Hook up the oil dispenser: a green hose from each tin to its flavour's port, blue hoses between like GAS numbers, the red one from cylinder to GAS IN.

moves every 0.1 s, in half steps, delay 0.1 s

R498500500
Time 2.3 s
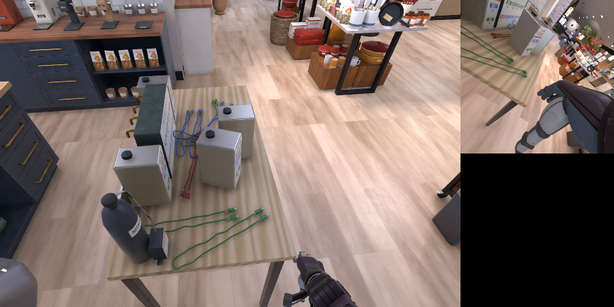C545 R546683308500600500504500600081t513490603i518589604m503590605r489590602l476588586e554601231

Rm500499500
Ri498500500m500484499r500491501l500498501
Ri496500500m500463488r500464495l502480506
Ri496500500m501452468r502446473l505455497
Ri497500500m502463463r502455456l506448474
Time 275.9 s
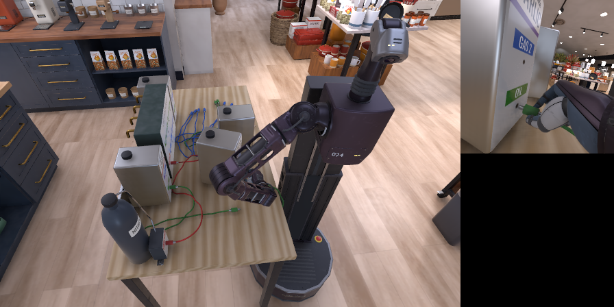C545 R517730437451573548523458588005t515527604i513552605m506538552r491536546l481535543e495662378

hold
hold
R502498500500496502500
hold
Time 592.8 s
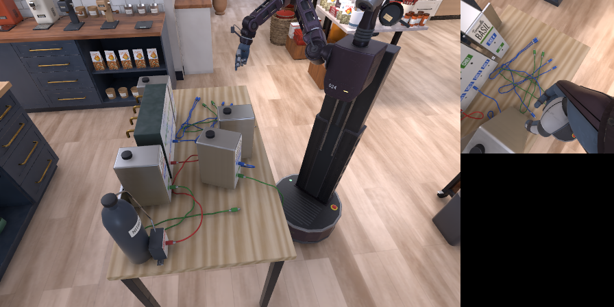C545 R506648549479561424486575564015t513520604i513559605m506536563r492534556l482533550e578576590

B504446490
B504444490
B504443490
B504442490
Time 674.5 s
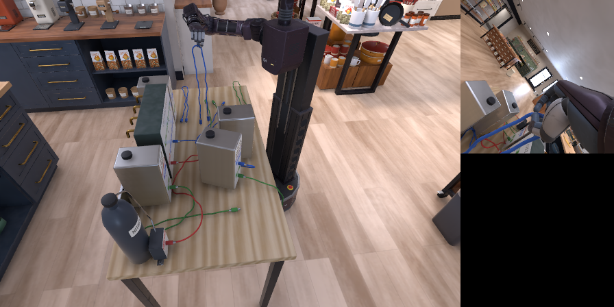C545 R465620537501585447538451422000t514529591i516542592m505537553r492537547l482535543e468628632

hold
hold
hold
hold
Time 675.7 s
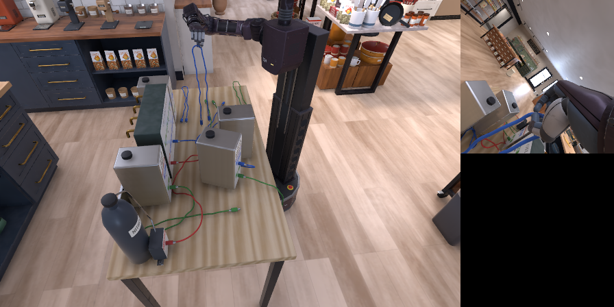C545 R465620537501585447538451422000t514529591i516542592m505537553r492537547l482535543e468628632

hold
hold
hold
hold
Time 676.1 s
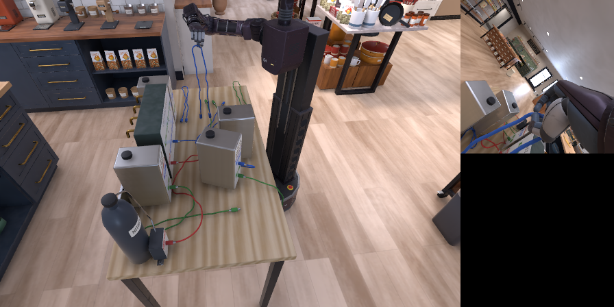C545 R465620537501585447538451422000t514529591i516542592m505537553r492537547l482535543e468628632

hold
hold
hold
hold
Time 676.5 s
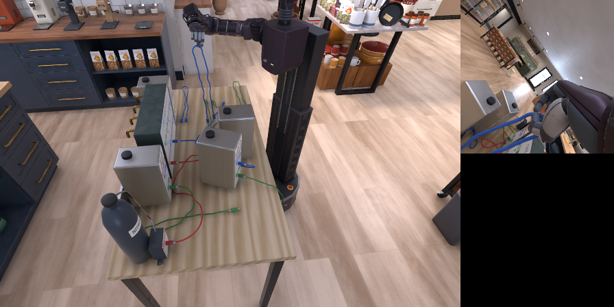C545 R465620537501585447538451422000t514529591i516542592m505537553r492537547l482535543e468628632

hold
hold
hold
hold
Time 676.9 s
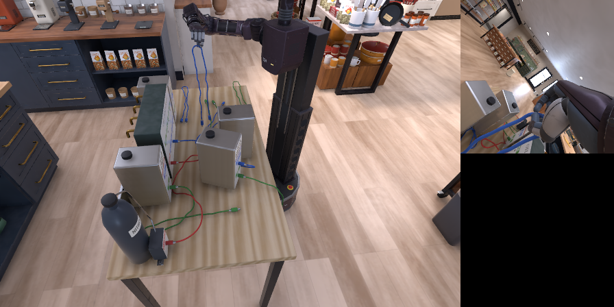C545 R465620537501585447538451422000t514529591i516542592m505537553r492537547l482535543e468628632

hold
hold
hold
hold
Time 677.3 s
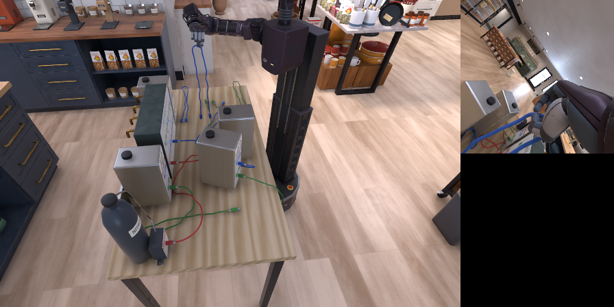C545 R465620537501585447538451422000t514529591i516542592m505537553r492537547l482535543e468628632

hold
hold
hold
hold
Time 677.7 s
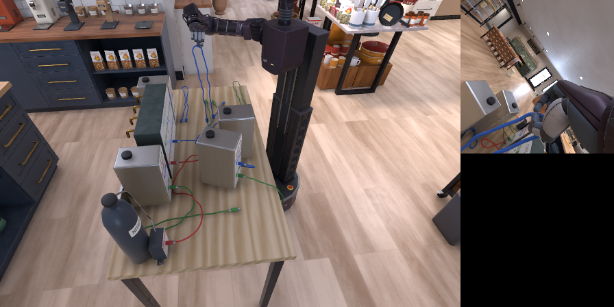C545 R465620537501585447538451422000t514529591i516542592m505537553r492537547l482535543e468628632

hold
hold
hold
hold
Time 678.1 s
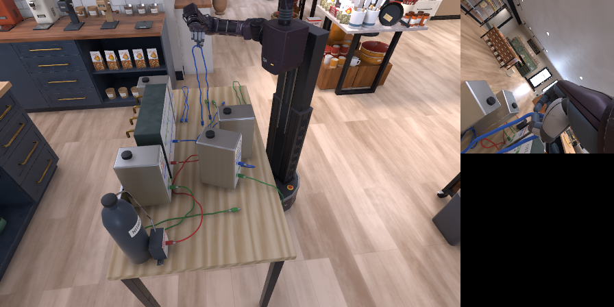C545 R465620537501585447538451422000t514529591i516542592m505537553r492537547l482535543e468628632

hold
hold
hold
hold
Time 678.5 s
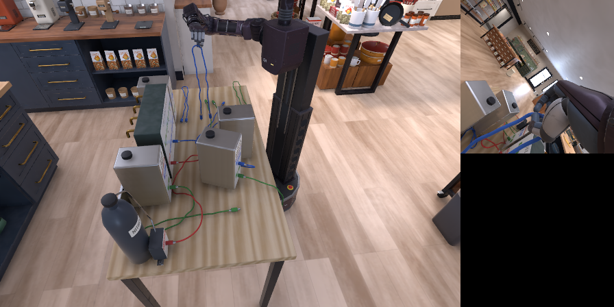C545 R465620537501585447538451422000t514529591i516542592m505537553r492537547l482535543e468628632

R496502499503502504500
R484504499508506511500
R469506500514516520500
R457510500519524527500
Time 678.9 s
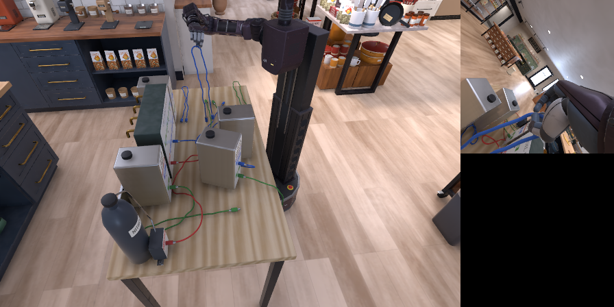C545 R463621537497586449538453420000t514529591i516542592m505537553r492537547l482535543e468627631

R451518499522528532500
R449528500523530536500
R460540502518528531500
R471552508514524520500
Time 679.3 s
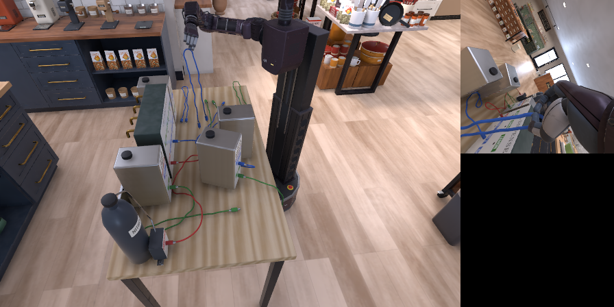C545 R452625537471589465530473408000t514529591i516542592m505537553r492537547l482535543e467623630

R486560521510518508500
R494564532506514501500
R497558547506512497500t501506497
R495552558507514495500
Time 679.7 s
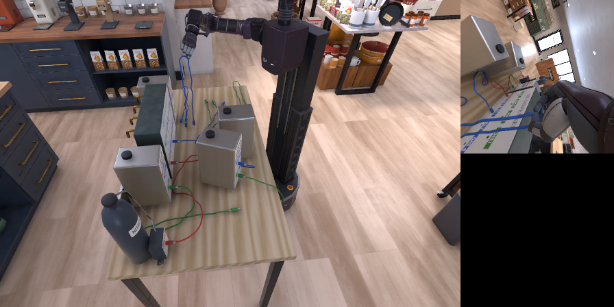C545 R447636542459588476518482403000t514529591i516542592m505537553r492537547l482535543e470626634

R494546566507514493500t501505498i501495497r500499501l500500501
R495544568505514493500t501504498i501496498m500500502r500499502l500499502
R495544568505514493500m500500503r500499503
R495546568507514493500r500499502l501499502
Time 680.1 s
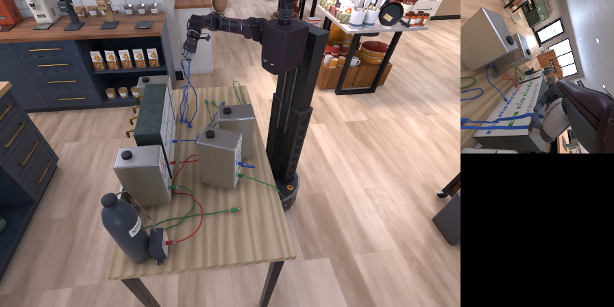C545 R446646555461591483508485401000t514529591i516542592m505537553r492536548l482535543e477627646

R494550566507514493500
R494554564507514493500m500500501r500499501
R493554560507514493500l500500501
R493554558507514493500
